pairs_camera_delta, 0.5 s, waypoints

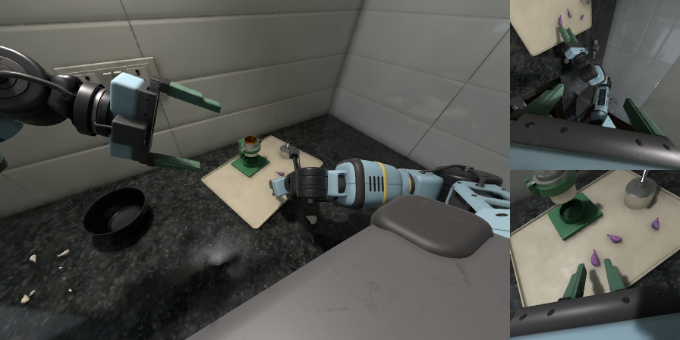R 79 48 617, -27 8 96, 93 -26 28, 33. L -91 -54 302, 87 18 46, 43 -75 -50, 110. Base. Head -27 45. Camera 514, 0 -71 -71

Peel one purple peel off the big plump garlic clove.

R: position x=-8 y=-2 z=+27 rotation rx=+0.0 ry=-3.4 rz=-3.6 grip=-6 | L: position x=+0 y=+0 z=+0 rotation rx=+0.1 ry=+0.0 rz=-0.1
